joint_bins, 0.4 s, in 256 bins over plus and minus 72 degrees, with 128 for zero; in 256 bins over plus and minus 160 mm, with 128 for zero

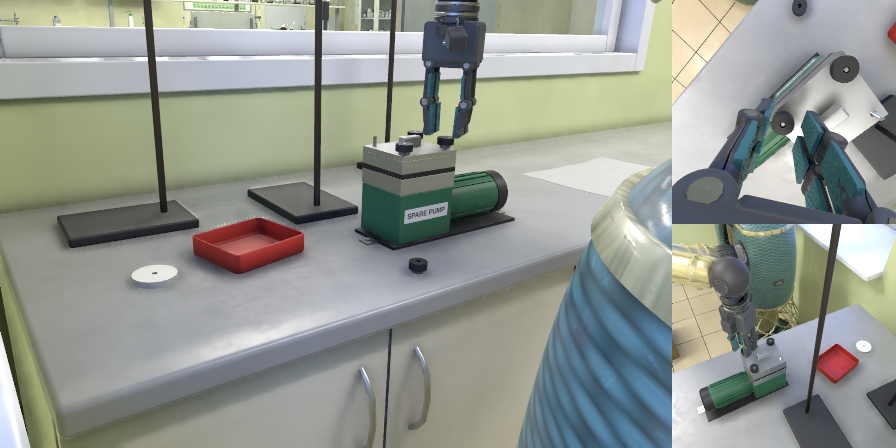R joints 146 54 52 104 -60 -93 -80, 663 -344 185, 1 0 -100, 87 50 1, 32. Torso joints 446. Camera 33 302 320, 77 -54 -32, -57 -82 2

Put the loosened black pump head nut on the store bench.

136 123 115 128 133 134 205 74 128
